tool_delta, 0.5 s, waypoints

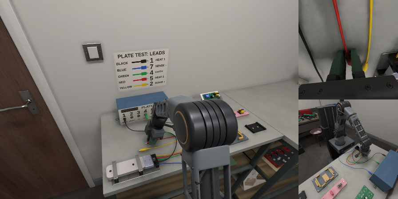R 13 569 464, -21 97 -8, 33 -1 -94, 15. Base. Camera 586, 0 56 83, 100 0 0

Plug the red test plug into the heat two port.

R498498482501500505486 B500500500
